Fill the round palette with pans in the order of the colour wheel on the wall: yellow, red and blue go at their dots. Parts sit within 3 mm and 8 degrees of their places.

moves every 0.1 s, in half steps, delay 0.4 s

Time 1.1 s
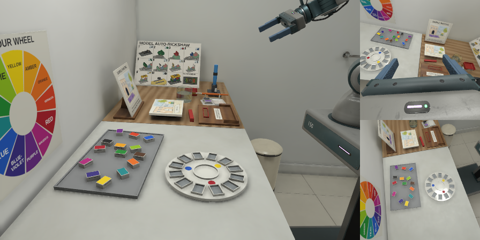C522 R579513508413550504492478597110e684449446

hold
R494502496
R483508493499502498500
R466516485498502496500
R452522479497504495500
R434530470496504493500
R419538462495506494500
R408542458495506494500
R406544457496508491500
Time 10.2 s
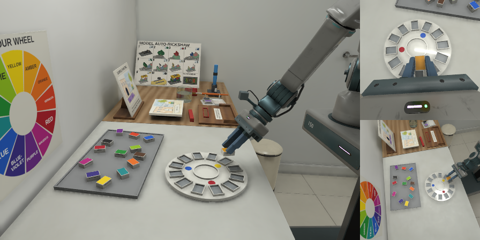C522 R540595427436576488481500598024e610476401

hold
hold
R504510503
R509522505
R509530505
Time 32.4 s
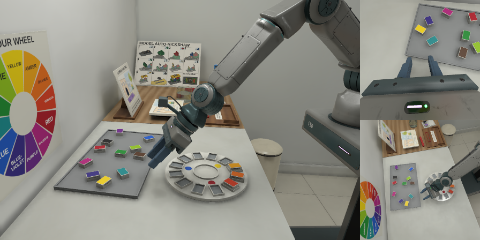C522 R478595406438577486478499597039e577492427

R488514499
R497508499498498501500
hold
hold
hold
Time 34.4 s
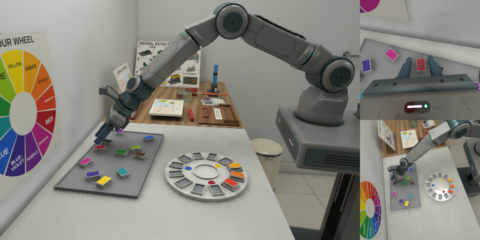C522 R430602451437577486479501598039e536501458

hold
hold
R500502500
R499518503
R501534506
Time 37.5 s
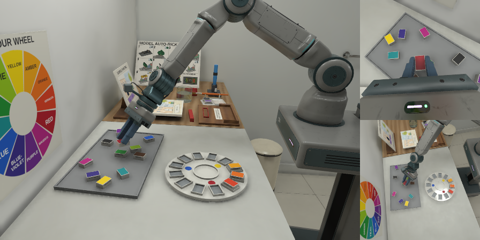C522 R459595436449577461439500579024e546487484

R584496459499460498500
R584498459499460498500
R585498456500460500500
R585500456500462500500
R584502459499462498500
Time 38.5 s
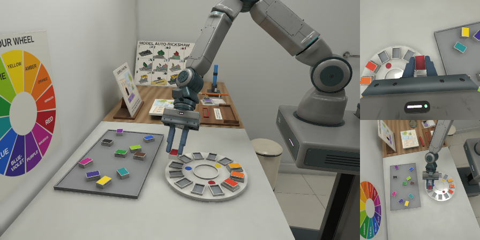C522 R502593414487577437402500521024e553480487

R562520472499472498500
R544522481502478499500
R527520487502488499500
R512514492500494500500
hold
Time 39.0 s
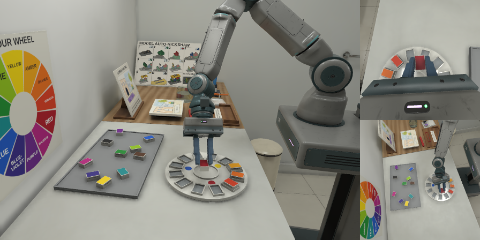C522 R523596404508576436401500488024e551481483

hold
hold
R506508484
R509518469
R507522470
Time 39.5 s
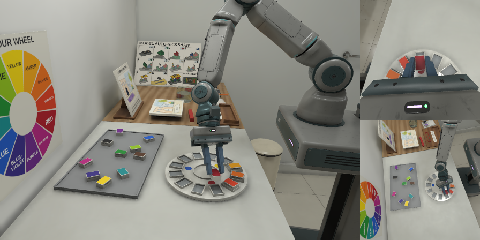C522 R528600402513577437402500479024e549483481

R504520485
R501518497
R500518500
R500518500
R500514500
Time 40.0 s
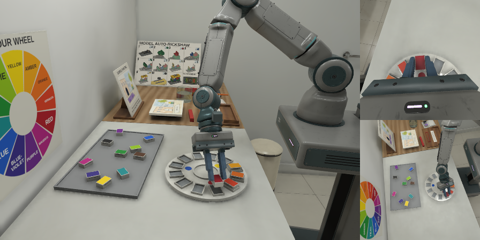C522 R529603397513577437402500480024e545487479

R500510500
R500508500
hold
hold
R501502502500500500510
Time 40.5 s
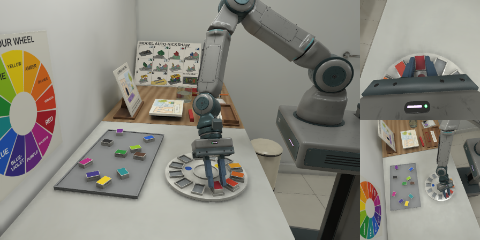C522 R529607397513577437402500480024e543490479

hold
R500500500
hold
R500496500
R500488500
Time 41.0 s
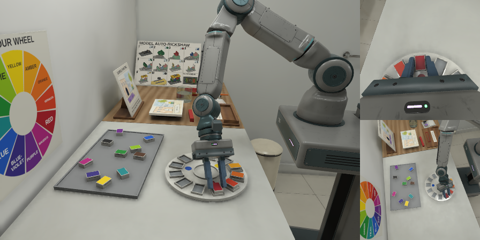C522 R529608397513577437402500480034e543491480

R496476502500502500500
R484468503500510500500
R467466510500520500517
R452470515500530500500
R444476516499538503500
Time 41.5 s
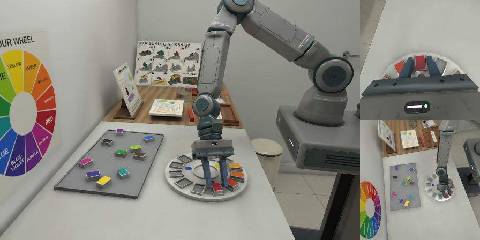C522 R529607397513577437402500480034e544489479

R439482516499540503500
R438486519498540501500
R435486518498540501500
R437488517499540503500
R438490519501540502500
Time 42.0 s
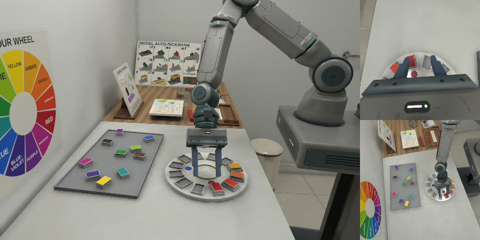C522 R519599400497577436400499503051e548485485

R438494519500540500500
R437494517498540501500
R437494517499540503500
R438494519499540503500
R438494519499538503500e489528514
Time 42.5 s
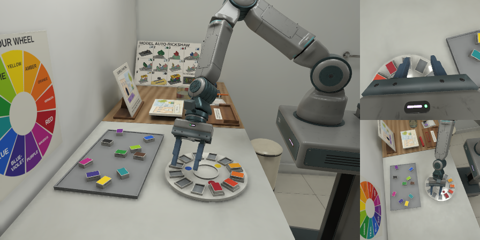C522 R503596404475576440407499537051e548488492

R438496519499538503500
R440498518499540503500
R438498519499540503500
R439498521501540502500
R440498518501540502500
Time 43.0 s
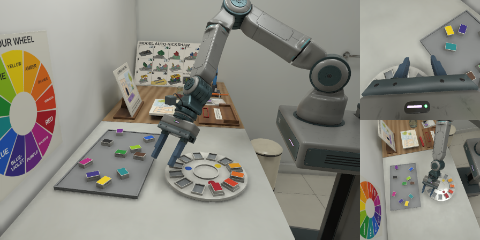C522 R486595409455575452426498567051e546496497

R440498518499540503500
R438500519499540503500
R439500521498540501500
R440500518500540500500
R441502520501538502500
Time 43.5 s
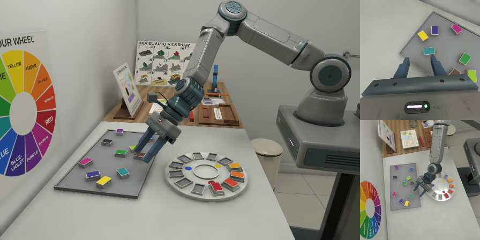C522 R471594414440574471454498589051e541502494

R441504520501538502500
R439504521499540503500
R441504520499540503500e480536459
R443504519499540503500e481538456
R443506519499540503500e480544450
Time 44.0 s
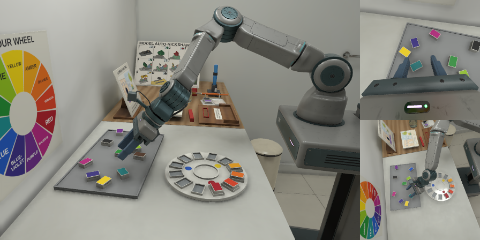C522 R455595419433574492487498599051e537507485

R440506518501540502500
R440512518501538502500
R444512518501536502500
R454516516499532503500
R463518511499526503500
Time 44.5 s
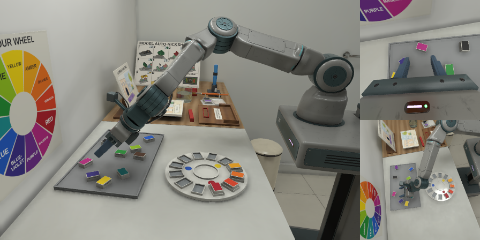C522 R440596424433573516522499597051e532517472

R478518509501516502500
R487516504501508502500
R495508503501504502500
R498504501500502500500
hold
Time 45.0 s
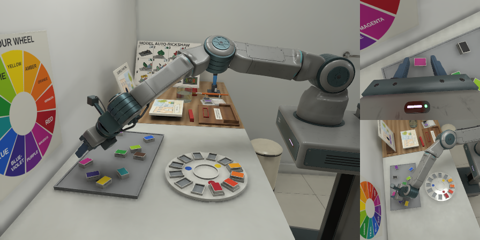C522 R427601428440573533549500587051e529530458

hold
hold
hold
hold
R500498500
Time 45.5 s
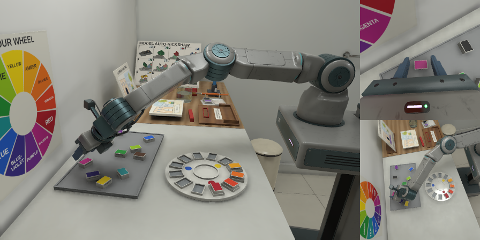C522 R426602428441572535551500586051e529532456

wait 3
R500510500
R500522500
R500530500
R500528500
R500520500
R500512500
hold
hold
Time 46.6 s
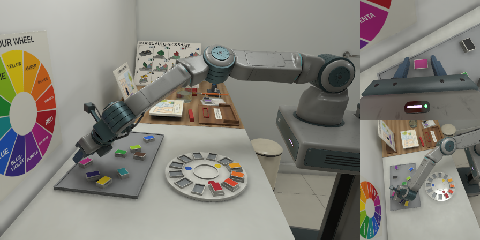C522 R426606428441572535551500586051e529535455

R501500502500500500482
hold
hold
R500500500500500500495
R500498500
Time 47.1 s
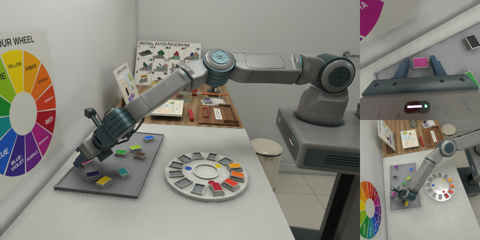C522 R426609428441572535551500586051e529536455

R500488500
R504474498
R520460495
R539454488500498500500
R567456478500494500500
R591464471500494500500
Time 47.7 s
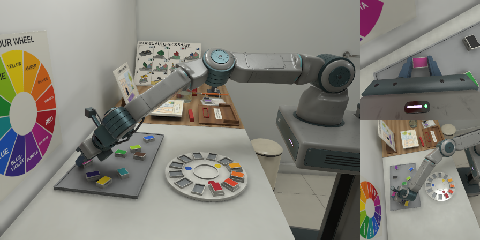C522 R426607428441572535551500586036e529535456

R604472467500494500500
R608480465499492498500e514440529
R608486465499492498500e513450522
R609488464499492498500e512458512
R609492462502494499500
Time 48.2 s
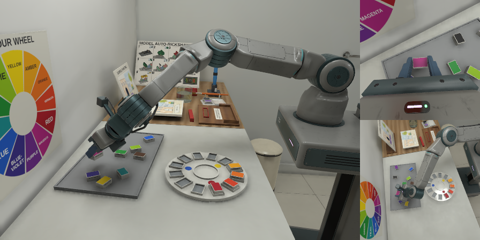C522 R442597423439572533548500588036e531517464

R609496462502494499500
R609498462499492498500
R609500462499492498500
R609504464500492500500e506486479
R609508462500494500500e502494472
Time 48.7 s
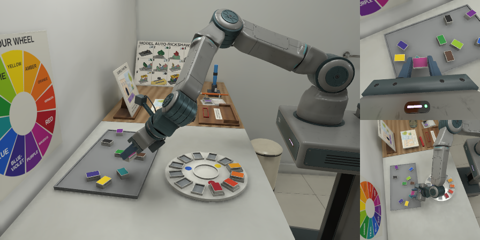C522 R469594414437572529542500591036e535505467

R607514463499494498500e501500466
R600516464501494497500e500504460
R583522470502494499500e497512462
R565524477500494500500
R540526487
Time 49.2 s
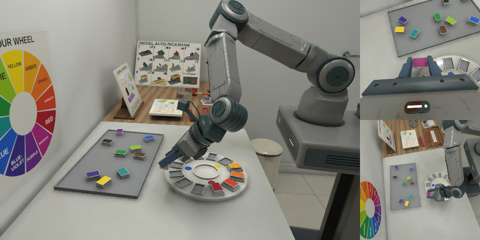C522 R497595405435572524535501593036e536501462

R520520495
R506512499
hold
hold
hold
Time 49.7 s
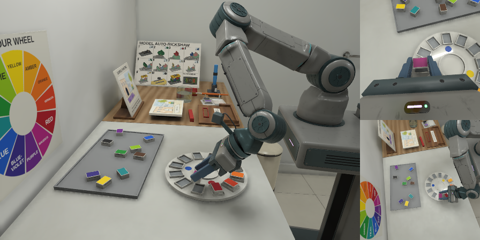C522 R514600399434572521531500595036e536504454

R500510500
R500520500
R500524500500498500500
R500518500
R500516500
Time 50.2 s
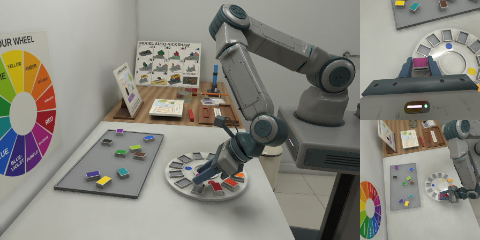C522 R515602400434572522531500595036e535505454

R500514500
R500512500
R500512500
hold
hold
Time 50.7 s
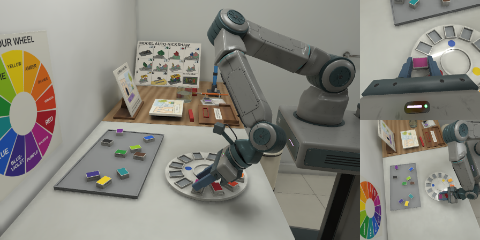C522 R515606399434572521531500595036e534508453

hold
R499500498
R500492500
R500496500
R500504500
R500512500
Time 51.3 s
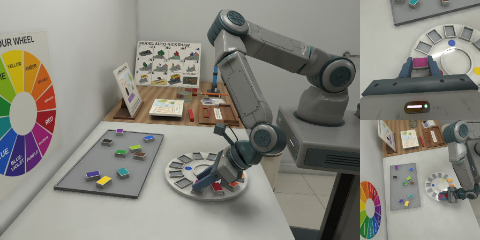C522 R515607400434572521531501595036e534509452

R498510501
R498510501
hold
hold
R498498501
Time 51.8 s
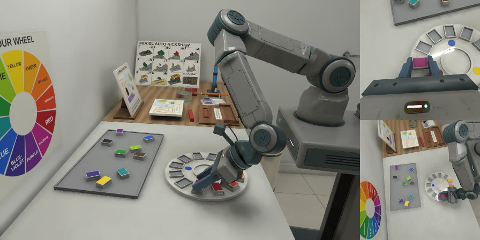C522 R515607400434572521531501595036e534508452

R498486501
R498484501
hold
hold
hold
R502504499506502499500
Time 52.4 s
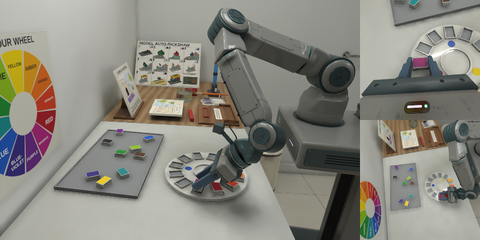C522 R514605400434572521531500595036e535507453

R501508497510502497500
R501514497
R500514500
R501510502
R500512500502500499500
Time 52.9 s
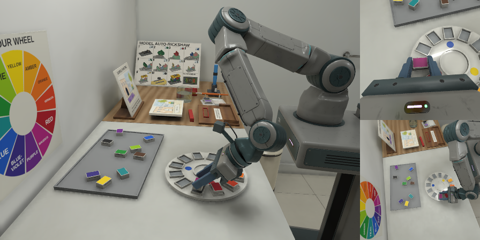C522 R515605400435572523531498595036e535507452

hold
hold
hold
R500502500e497504508
R498494501
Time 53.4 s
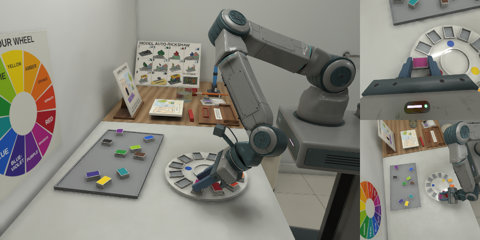C522 R515607399434571525532496595036e535509450

R498494501
R500502500
R500512500
R498512501
hold
hold
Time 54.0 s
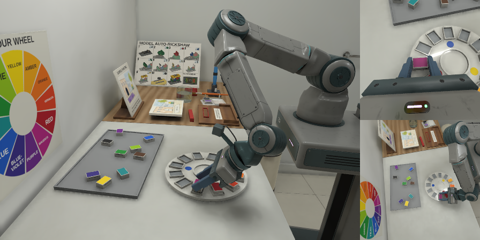C522 R515606400435572525532495595036e534509451

hold
R500502500500500500510
hold
hold
hold
R501492502
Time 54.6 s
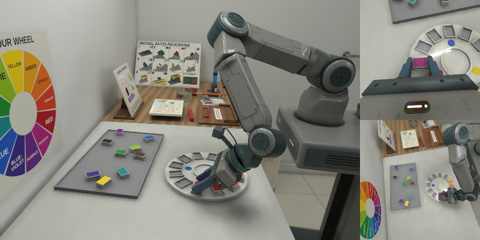C522 R514608400435572525531495595036e534510450

R501482502
R492470511500498500500
R477462527499496498500
R459462549499494498505
R442466568499490498500
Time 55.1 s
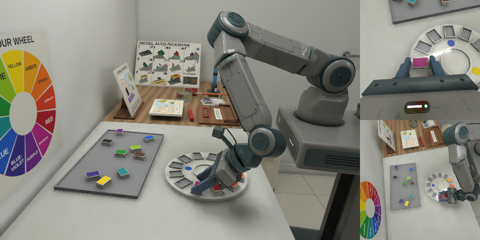C522 R514607400435572525531495595046e534509451

R434474579499488498500e517464599
R430480585497488499500
R430486585497490499500
R429488583499488498500
R429490583499488498500
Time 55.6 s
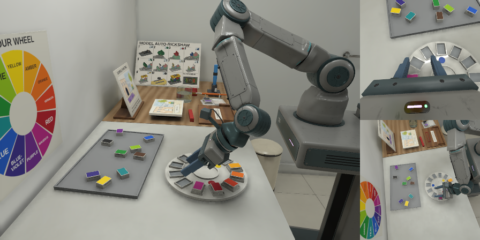C522 R503598412435573520525495597051e538498468

R429492583497488499500
R429494583497488499500e525498574
R430496585499488498500
R429498588499488498500
R430500585497488499500
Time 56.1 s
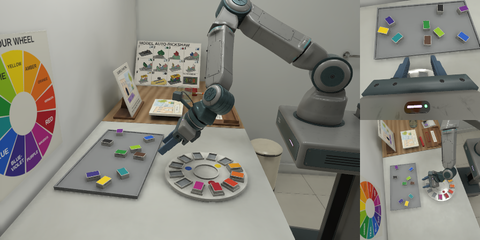C522 R485595434434574512515497599051e544493489

R429502583497488499500
R430504585499490498500
R429504583499490498500
R429508583497488499500
R431512583497488499500
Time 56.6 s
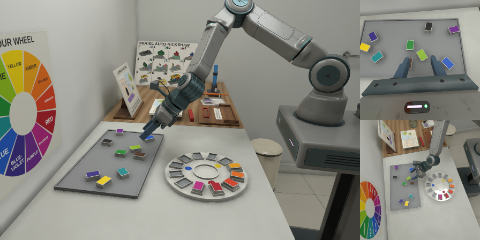C522 R467595456434575504504498600051e550493503

R433516582499488498500e488520499
R439516572499490498500e483520488
R450520558499492498500
R467522541500494500500
R482520522
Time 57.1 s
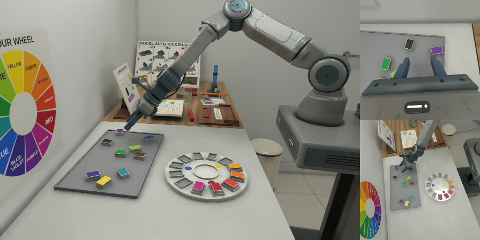C522 R449597477435576497494499600051e550497507

R492514511
R496506502500500500500
R500502500
hold
hold
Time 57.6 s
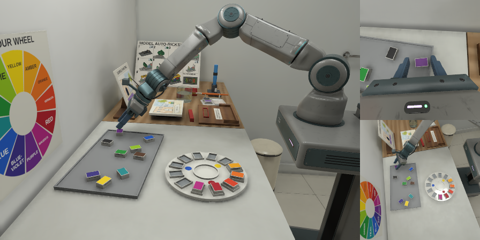C522 R441602487436576494490500599051e546503506

R496508500500498500500
R494518501500496500500
R495526503
R498526501500498500500
R499520498
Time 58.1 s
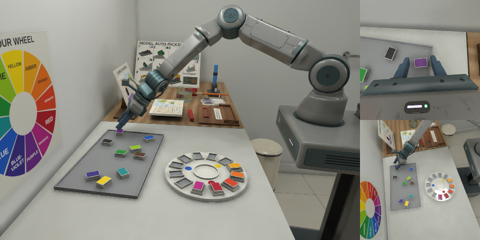C522 R441603487436576493489500599051e546504507

R499512498
R500504500
hold
hold
R501500502500500500482
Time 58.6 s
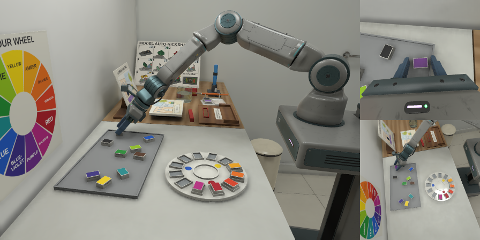C522 R440608487436577492487500599051e545509507

hold
hold
R500500500500500500495
R500498500
R500488500
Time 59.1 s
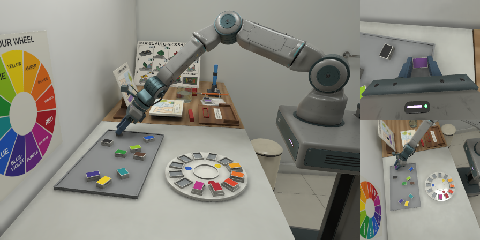C522 R440609487436576492487500599036e545509507

R501474497500502500500
R511460486500506500500
R526454467500512500500
R543458443500518500500
R559466424500524500500
R566474417500530500500
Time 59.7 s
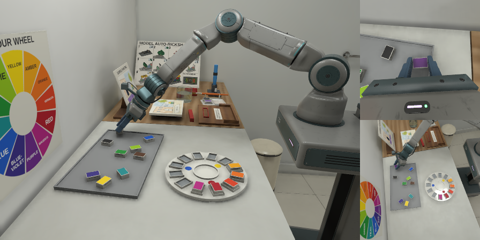C522 R441604486436577493489500599036e546505506

R568478416500530500500
R569484413500530500500
R568488416500530500500e491484458
R569492413500530500500
R569494413500532500500
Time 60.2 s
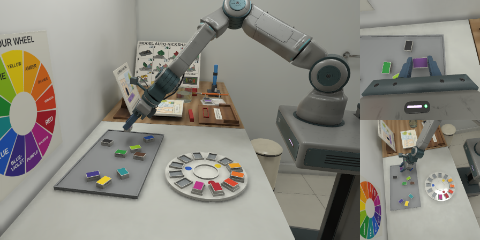C522 R454596470436576505508500600036e549494501

R569496413500532500500
R571498412500530500500
R571502414500530500500
R571502412500530500500
R569504413502530499500
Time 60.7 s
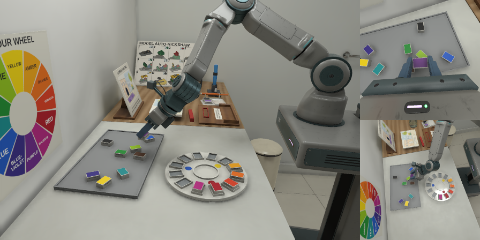C522 R473593446440576523536500593036e545489485

R569508413502530499500
R570512415500530500500e482532418
R567518418500530500500
R555520431500524500500
R543524446500518500500
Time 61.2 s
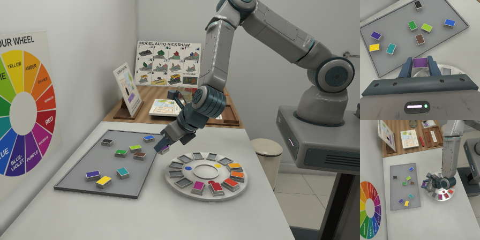C522 R491594424448576539560500580036e541492464

R527522469500512500500
R514520487
R503512496
hold
hold
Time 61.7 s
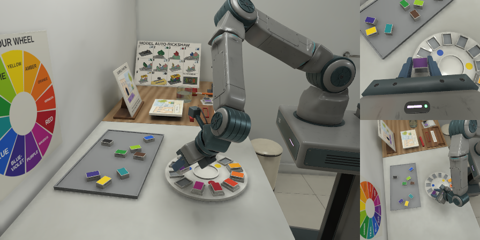C522 R504600408457576548574500567036e538500448

hold
R500512500
R500522500
R500526500
R500520500
R500516500
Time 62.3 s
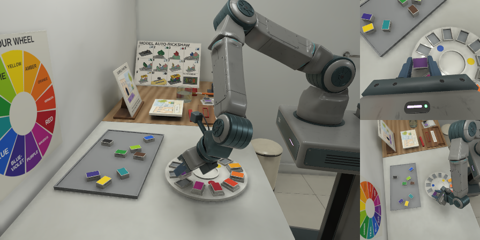C522 R505601407457576548574500567036e538502447

R502514499
R502512499
hold
R500502500
hold
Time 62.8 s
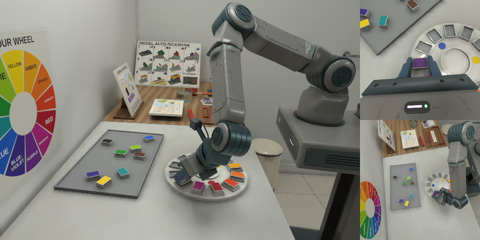C522 R504607407457576548574500567036e537505445

hold
R500502500500500500510
hold
hold
hold
R499492503
